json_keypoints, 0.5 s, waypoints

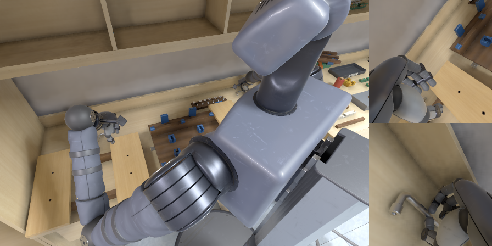R 490 -722 759, -14 -32 -94, 91 -42 0, 0, tips 18 36 106, 20 56 107, 6 43 68, -10 40 61, -21 39 55. L 485 186 1031, 0 0 -100, -71 71 0, 31, tips 15 -24 125, 21 -70 125, 4 -70 125, -12 -70 122, -27 -72 109. Base. Camera -57 337 1624, 50 -47 -72, -68 -73 1
{"right": {"points": [507.1, -684.5, 871.1, 480.9, -718.2, 758.5, 499.0, -726.6, 758.6], "thumb": [18.1, 35.5, 106.1], "index": [19.8, 55.9, 107.3], "middle": [6.4, 43.5, 68.2], "ring": [-9.8, 39.9, 60.7], "little": [-20.7, 39.4, 54.7]}, "left": {"points": [484.6, 185.6, 1151.0, 466.8, 203.5, 1031.0, 502.7, 167.6, 1031.0], "thumb": [15.0, -23.9, 124.7], "index": [21.2, -69.6, 125.0], "middle": [4.3, -69.8, 125.0], "ring": [-12.2, -69.9, 121.6], "little": [-27.0, -71.8, 109.4]}, "base": [0.0, 0.0, 0.000]}

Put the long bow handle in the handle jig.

{"right": {"points": [502.5, -674.4, 888.5, 476.0, -707.9, 775.9, 494.1, -716.4, 775.9], "thumb": [18.1, 43.5, 102.3], "index": [20.7, 47.1, 102.9], "middle": [6.4, 44.5, 62.8], "ring": [-9.6, 40.9, 56.5], "little": [-21.0, 40.4, 52.0]}, "left": {"points": [484.9, 185.4, 1150.8, 467.1, 203.3, 1030.8, 502.9, 167.5, 1030.8], "thumb": [15.1, -24.1, 124.7], "ring": [-12.1, -69.9, 121.6], "little": [-27.0, -71.4, 109.4]}}
